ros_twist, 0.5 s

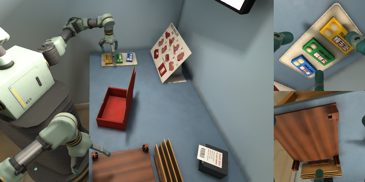R 500 -146 156, 18 8 -98, 16 98 11, 142, tips 0 -82 147, 71 41 147, -70 41 147. L 222 599 131, 1 4 -100, -97 -25 -2, 95, tips 0 56 147, 48 -28 146, -47 -28 147. Base. Camera 750 -346 870, -20 64 -74, 93 36 5

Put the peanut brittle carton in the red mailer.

right_twist: {linear: {x: 0.000, y: 0.000, z: 0.000}, angular: {x: 0.00, y: 0.00, z: 0.00}}
right_gripper: {position: 0.142}
right_thumb: {thumb_x: 0.000, thumb_y: 0.000, thumb_z: 0.000}
right_index: {index_x: 0.000, index_y: 0.000, index_z: 0.000}
right_middle: {middle_x: 0.000, middle_y: 0.000, middle_z: 0.000}
left_twist: {linear: {x: -0.063, y: 0.085, z: -0.075}, angular: {x: -0.07, y: 0.01, z: 0.48}}
left_gripper: {position: 0.095}
left_thumb: {thumb_x: 0.000, thumb_y: 0.000, thumb_z: 0.000}
left_index: {index_x: 0.000, index_y: 0.000, index_z: 0.000}
left_middle: {middle_x: 0.000, middle_y: 0.000, middle_z: 0.000}
cmd_vel: {linear: {x: 0.000, y: 0.000}, angular: {z: 0.000}}
